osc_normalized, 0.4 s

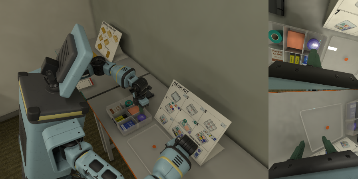R 455 -421 107, -1 40 -91, -1 91 40, 60. L 508 -72 108, 0 0 -100, 1 -100 0, 0. Base. Camera 65 -810 1012, 37 67 -65, 85 -52 -6

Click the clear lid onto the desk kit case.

[-0.008, 0.003, 0.007, -0.072, -0.079, 0.414, -0.27, -0.183, -0.368, 0.045, -0.238, 0.004, 0.001, -0.02, 0.000, 0.000, 0.000]
